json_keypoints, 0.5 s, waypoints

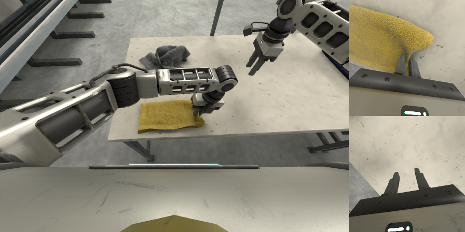R 518 -328 932, 0 0 -100, 100 -9 0, 41. L 361 -104 818, -1 20 -98, 5 -98 -21, 10. Base. Head 0 62. Camera 104 0 1276, 47 0 -88, 0 -100 0
{"right": {"points": [518.1, -328.9, 1052.4, 487.5, -325.6, 932.5, 548.3, -331.1, 932.3]}, "left": {"points": [362.1, -129.1, 935.5, 362.0, -119.4, 814.9, 360.3, -89.6, 821.2]}, "base": [0.0, 0.0, 0.000], "head": [-0.001, 1.082]}

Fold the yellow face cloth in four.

{"right": {"points": [517.3, -328.6, 1052.6, 487.2, -325.8, 932.5, 547.9, -330.9, 932.6]}, "left": {"points": [362.3, -118.6, 949.1, 361.6, -106.7, 829.0, 360.1, -81.3, 834.4]}, "base": [0.4, 0.0, 0.000], "head": [-0.006, 1.080]}
